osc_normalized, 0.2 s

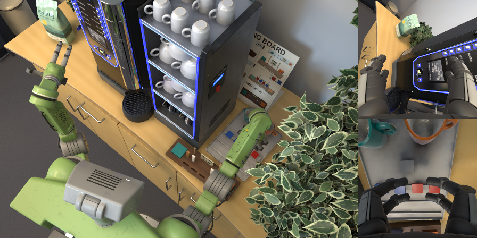R 666 -265 56, 8 -2 -100, -25 -97 0, 33, tips 18 -24 131, 18 24 131, -18 24 131, -18 -24 131. L 444 524 440, 74 50 -44, 60 -20 78, 126, tips 18 74 147, 18 -74 147, -18 -74 147, -18 74 147. Base. Camera -19 -275 1493, 39 23 -89, 47 -88 -2

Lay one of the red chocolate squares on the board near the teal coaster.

[0.006, 0.001, 0.000, -0.001, 0.021, 0.002, 0.47, 0.000, 0.000, 0.000, 0.000, 0.000, 0.000, 0.000, 0.000, 0.000, 0.000, 0.000, 0.000, -0.001, -0.002, 0.001, 0.000, 0.000, 0.000, -1.00, 0.000, 0.000, 0.000, 0.000, 0.000, 0.000, 0.000, 0.000, 0.000, 0.000, 0.000, 0.000, 0.000, 0.000, 0.000]
